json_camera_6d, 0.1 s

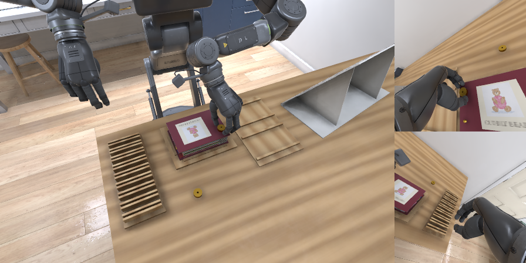R -240 -83 521, 0 62 79, 32 75 -59, 10, tips 15 34 124, 24 59 125, 7 59 125, -10 40 66, -22 39 60. L 76 -17 640, 1 63 78, -68 -56 47, 27, tips 16 -26 124, 23 -68 125, 6 -68 125, -10 -40 66, -21 -39 60. Base. Camera 556, 0 -62 -79
{"right": {"position": [-0.240, -0.083, 0.521], "rotation": [0.948, -0.253, 0.194, 0.319, 0.745, -0.585], "gripper": 0.010, "thumb": [0.015, 0.034, 0.124], "index": [0.024, 0.059, 0.125], "middle": [0.007, 0.059, 0.125], "ring": [-0.010, 0.040, 0.066], "little": [-0.022, 0.039, 0.060]}, "left": {"position": [0.076, -0.017, 0.640], "rotation": [-0.733, 0.536, -0.420, -0.680, -0.565, 0.467], "gripper": 0.027, "thumb": [0.016, -0.026, 0.124], "index": [0.023, -0.068, 0.125], "middle": [0.006, -0.068, 0.125], "ring": [-0.010, -0.040, 0.066], "little": [-0.021, -0.039, 0.060]}, "base": [0.000, 0.000, 0.000]}

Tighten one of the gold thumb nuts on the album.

{"right": {"position": [-0.240, -0.083, 0.521], "rotation": [0.948, -0.254, 0.194, 0.320, 0.744, -0.587], "gripper": 0.010, "thumb": [0.016, 0.034, 0.125], "index": [0.024, 0.059, 0.125], "middle": [0.007, 0.060, 0.125], "ring": [-0.010, 0.040, 0.066], "little": [-0.021, 0.039, 0.059]}, "left": {"position": [0.075, -0.016, 0.641], "rotation": [-0.736, 0.534, -0.417, -0.677, -0.567, 0.469], "gripper": 0.019, "thumb": [0.015, -0.030, 0.124], "index": [0.023, -0.064, 0.125], "middle": [0.006, -0.064, 0.125], "ring": [-0.010, -0.040, 0.065], "little": [-0.021, -0.039, 0.059]}, "base": [0.000, 0.000, 0.000]}
